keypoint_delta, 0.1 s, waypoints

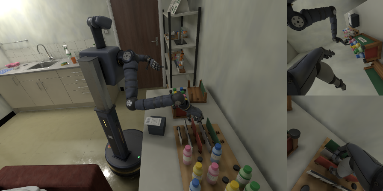R 243 661 659, 0 100 0, 100 0 -6, 29, tips 15 25 124, 24 68 125, 6 68 125, -10 41 66, -22 39 60. L 96 498 1219, 85 28 -44, 41 18 90, 96, tips 15 12 123, 21 -106 124, 4 -106 125, -13 -107 122, -28 -104 102. Base. Camera 1572, -7 54 84, 99 13 0

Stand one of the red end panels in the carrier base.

R499512499507501500492501501t500504500i500496500m500495500r500500499l501500500 L499499498500502504503502502 B500500500
